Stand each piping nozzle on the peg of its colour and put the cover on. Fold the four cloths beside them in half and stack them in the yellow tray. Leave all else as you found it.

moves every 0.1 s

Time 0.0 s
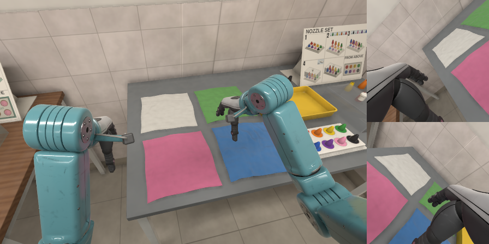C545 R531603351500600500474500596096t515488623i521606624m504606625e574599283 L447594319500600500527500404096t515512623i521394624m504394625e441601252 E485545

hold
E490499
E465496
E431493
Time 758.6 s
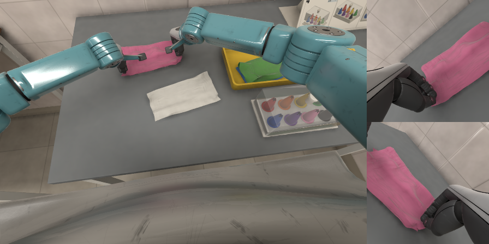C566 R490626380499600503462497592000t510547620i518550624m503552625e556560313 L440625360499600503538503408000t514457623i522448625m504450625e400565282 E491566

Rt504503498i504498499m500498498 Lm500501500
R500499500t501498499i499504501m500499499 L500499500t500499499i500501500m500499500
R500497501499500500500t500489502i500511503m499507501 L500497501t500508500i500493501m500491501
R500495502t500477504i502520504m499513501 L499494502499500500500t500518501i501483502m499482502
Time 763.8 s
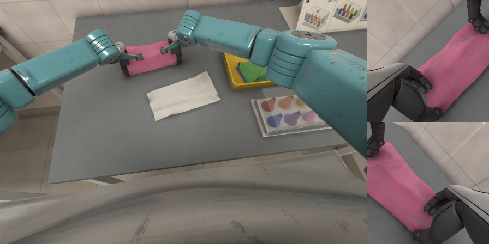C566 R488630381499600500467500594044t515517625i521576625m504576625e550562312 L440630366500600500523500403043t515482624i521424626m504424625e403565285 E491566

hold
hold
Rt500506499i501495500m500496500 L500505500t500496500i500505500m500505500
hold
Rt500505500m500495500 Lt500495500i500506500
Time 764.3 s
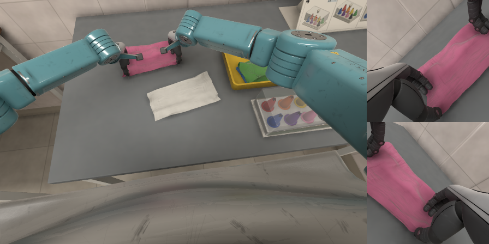C566 R488630381500600500467500594038t515522624i521575625m504574625e550562312 L440630366500600501523501403040t515482624i521426626m504427625e403565285 E491566

Rt500503500i500499500m500495500 Lt500495500i500506500m500505500
Rt500503500i499500500m500495500 Li500504500m500505500
Rt500504500m500495500 L500506498t500495500i500502499m500505500
R501505499m500495500 Lt500495500m500505500
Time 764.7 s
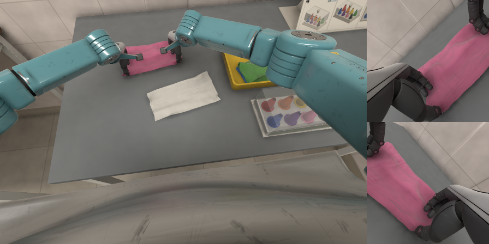C566 R488630381499600500467500594031t515526624i521575625m504568625e550562312 L440630366500600501523501403034t515479625i521426626m504433625e403565285 E491566

Rt500503500m500495500 Lt500495500m500505500
Rt500504500i501500500m500495500 L499505499499500500500t501495500i500501500m500505500
Rm500495500 Lt501494500m500505500
Rt500504500m500499500 Lt501493500m500506500
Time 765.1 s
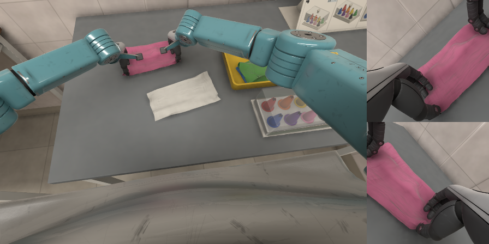C566 R488629381500600500467500594026t516530624i521575625m504566626e549562312 L440630366500600501523500403030t515477625i521428625m504436626e403565284 E491566

Rt499503500 Lt501492498i500503499m500503499
Rt499503500 Lt502479494i499512497m500507497
R501506499t500504500 Lt503469489i499520495m500511496
Rt500504500 Lt503469488i499519495m500511496
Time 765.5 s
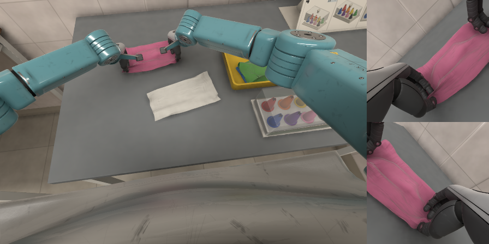C566 R488630381500600500467500594022t515533624i521575625m504566625e549562312 L440630366500600500523500403000t517457620i521440623m504443623e403565284 E491566

Rt500504500 Lt502481492
R501505498t500504500 L500504499t501484493i500512496m501508497
Rt500505500
Rt500505500 L500505499t502483492i500514495m501509497
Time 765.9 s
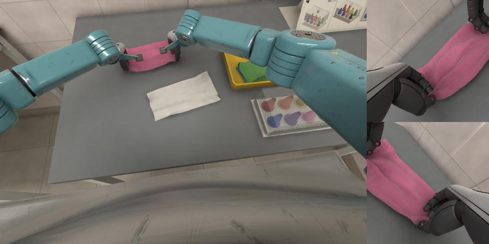C566 R488630381500600500467500594019t515537625i521575625m504567626e549562312 L440630366500600501523501403000t517456620i521440623m505444624e403565284 E491566

R501505499t500505499 Lt501482492m500510497
Rt500506499
Rt500508499 Lt501481491i498515494m500510496
Li498516494m501511496
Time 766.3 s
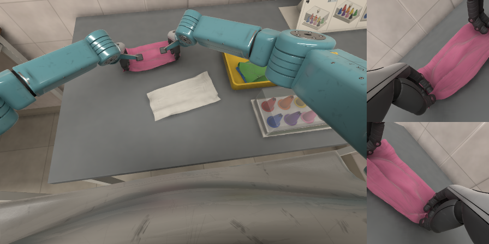C566 R488630381500600500467500594013t515543624i521575625m504567626e549562312 L440630366500600501523501403000t517455620i521440624m504445624e403565284 E491566

Rt500505500 Lt501481491
Lt502480491
Li500517493
Rt501504498i500496500m500497499 L501506498t502479490m501511495
Rt502518492i499486497m500491497
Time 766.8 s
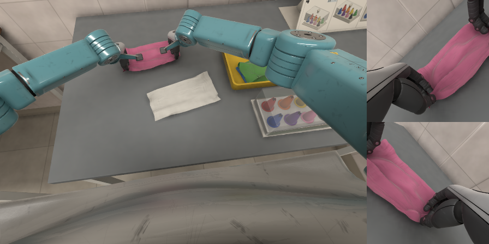C566 R488630381500600500467500594010t515546624i521575625m504567626e549562312 L440630366500600501523501403000t517455621i521441624m504445625e403565284 E491566

R501506499t503528486i499478495m500487496 L501505499
Rt503527486i499478494m500488496 Lm500512495
Ri500485496
hold
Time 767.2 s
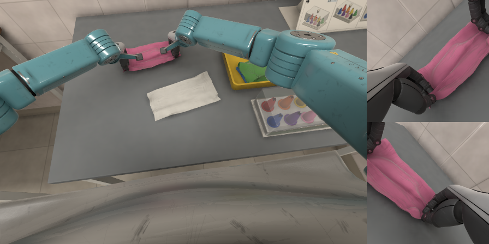C566 R488630381500600500467500594000t516553622i520567624m504563624e549562312 L440630366500600501523501403000t518456621i521441624m505445625e403565285 E491566

Li499518493
L501506498
Lt501478489
Lm500512494
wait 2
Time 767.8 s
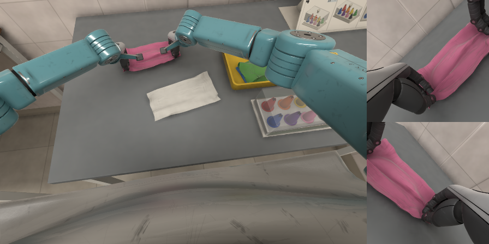C566 R488630381500600499467500594000t516553622i521566624m504563624e549562312 L440630366500600501523501403000t517456621i520441625m503446625e403565284 E491566

Li500518492
hold
hold
hold
R501502499 L499503499t501478489
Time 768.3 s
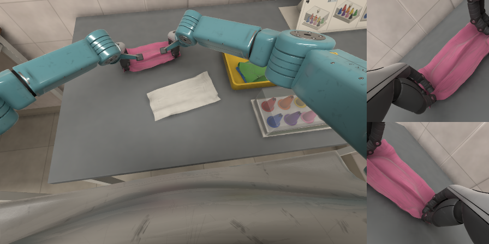C566 R488630381500600499467501594000t516553622i521566624m504563624e549562312 L440630366500600501523501403000t518456621i522441625m503447625e403565284 E491566

R501499499 L499500499
R500495500i499485495 L499495499m502511495
R500491501500501500500 L500491499499500500500
R501488501 L500489500t501477489i497519492
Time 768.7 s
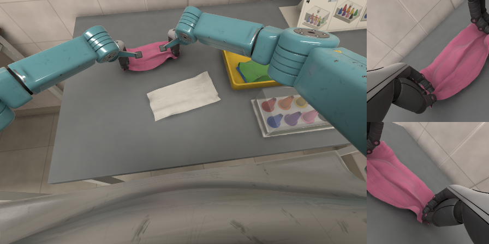C566 R488627381500600499468501595000t516554622i521567624m504561624e550561312 L440627366500600500523500403000t519456621i523441625m503448625e403564284 E491566

R501488501 L500489501m502511495
R500490500 L499489501
R499491500 L499491500t501477488
R500493500 L499493500499499500500m499511494
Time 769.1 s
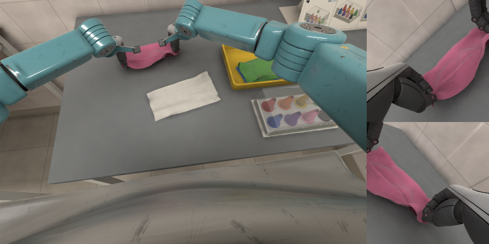C566 R488623381500600499468501595000t516554622i521567624m504561624e552559313 L440623366500600500523500403000t519455622i520441625m506449625e401562285 E491566

R501496500 L500495500
R500498500 Li500520492
Lt501476488
Li501521491
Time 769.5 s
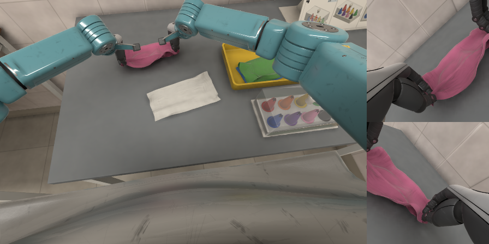C566 R488622381500600499468501595000t516554622i521567624m504561624e552559313 L440622366500600499524499403000t518455622i518441625m503452624e401561285 E491566

hold
Lm502509495
Lt501476487
hold
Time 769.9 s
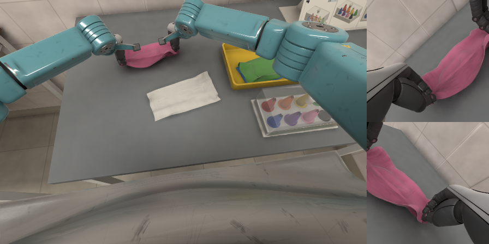C566 R488622381500600499468501595000t516554622i521567624m504561624e552559313 L440622366500600499524499403000t518455622i516440625m502453624e401561285 E491566

hold
R501497500501500500500 L500496500
R501492499 L500492500501500500500
R501487499501500501500 L500487499502500500500
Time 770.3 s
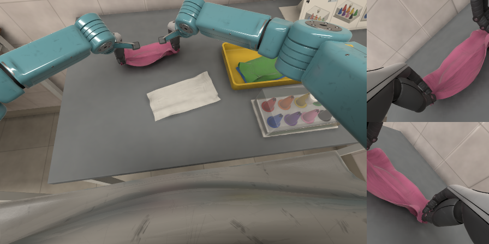C566 R488620380500600500468500595000t516554622i521567624m504561624e553558314 L440620366500600500523500403000t518455622i516440625m502453624e401561285 E491566

R501484498502500501500 L500485499502500500500
R501483498 L500483499502500500500
R501484498501500500500 L500483499
R501484498502500501500 L499483499501500501500
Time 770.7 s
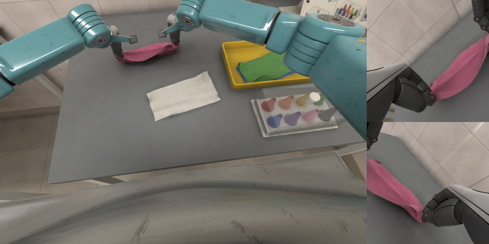C566 R489612380499600503468497595000t516553622i521567624m504561624e557556314 L440613365500600502523502403000t518455622i516440625m502453624e398559284 E491566

R502484499 L500484500502500501500e495491501
R501483499502500500500e507490503 L500483499
R501483498502500500500 L500483499502500500500
R501485498 L500485499
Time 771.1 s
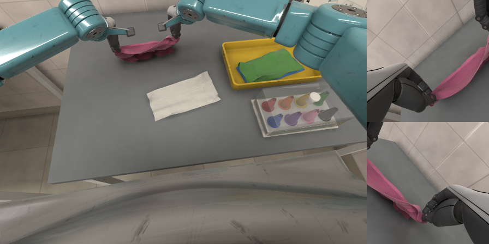C566 R489605379498600506468494595000t516553622i521567624m504561624e560553315 L440605365499600505523506403000t518455622i516440625m502453624e396555285 E491566

R501487499501500501500 L500487499501500501500
R501491499 L500490500501500501500
R501494499 L500494500
R500496500 L500497500
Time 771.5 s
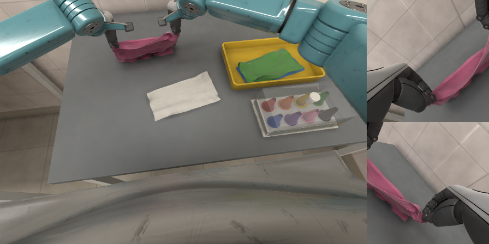C566 R489601379498600506468493595000t516554622i521567624m504561624e562551316 L440602365498600506523507403000t518455622i516440625m502453624e395554285 E491566

hold
R500500500
hold
hold
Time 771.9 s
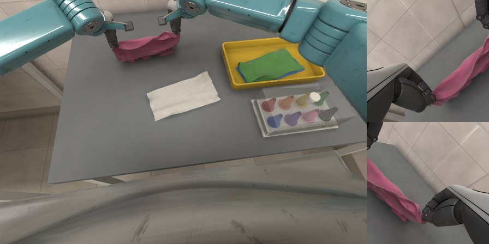C566 R489601379498600506468493595000t516554622i521567624m504561624e562551316 L440601365498600506523507403000t518455622i516440625m502453624e395554285 E491566

hold
hold
hold
hold
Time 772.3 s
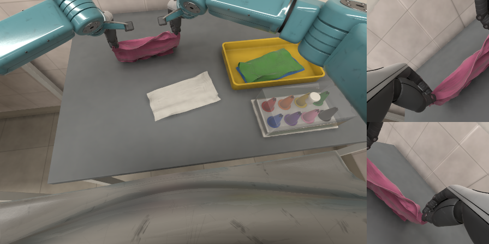C566 R489601379498600506468493595000t516554622i521567624m504561624e562551316 L440601365498600506523507403000t518455622i516440625m502453624e395554285 E491566

hold
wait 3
R500495500501500500500 L500495499501500500500
R500488499502500500500 L500488499
R501482499502500501500 L500482499502500500500
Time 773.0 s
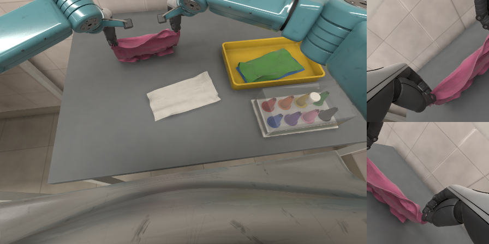C566 R489599379497600508468492594000t516554622i521567624m504561624e563550316 L440599365498600507523508403000t518455622i516440625m502453624e395553285 E491566

R501478499502500501500 L500479499502500500500
R501477499502500501500 L500477499502500501500
R500476498502500501500 L500476499502500501500
R500476499502500501500 L500476499503500501500e496488501
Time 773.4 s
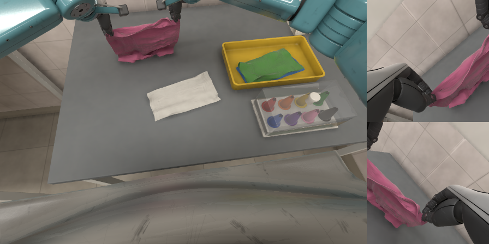C566 R489588378496599511468488594000t516553622i521566624m504561624e565547316 L440588365497599511523511403000t518455622i516440625m502453624e394550285 E491566

R501477499502500500500 L500477499i504522491e496487501
R501477499502500500500 L500477499502500500500
R501476499502500501500e505487501 L501477499502500500500
R501476498503500501500 L501476499502500501500t498476487
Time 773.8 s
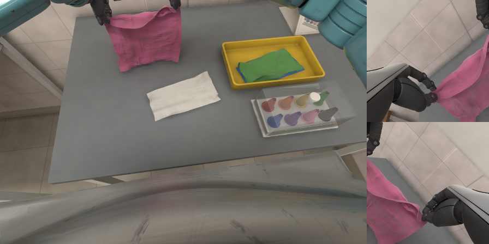C566 R490579378495599514468485594000t516553622i521566624m504561624e567543317 L440580364497599514523514404000t521454622i528442625m503456622e392545285 E491566

R502477498 L501476498503500501500
R504478496502500501500 L504478496
R508479494502500501500 L507480495502500500500i491519492
R513484492502501500500 L512483492502500500500
